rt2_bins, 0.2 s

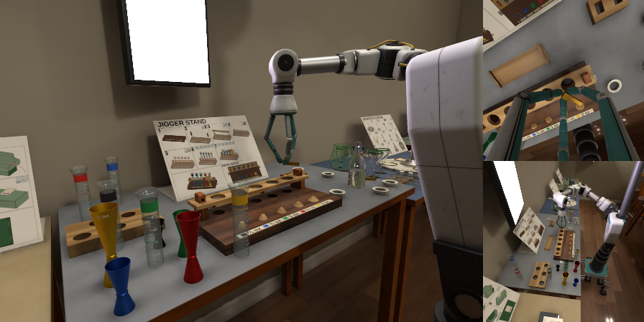R 525 -13 133, -1 0 -100, -75 -66 0, 11, tips 0 -9 200, 12 7 201, -12 6 201. Base. Camera -118 486 308, 86 -46 -21, -48 -88 -3

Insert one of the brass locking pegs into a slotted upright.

0 119 152 128 130 127 180 255 128 128 128 128 128 128 128 128 128 128 128 128
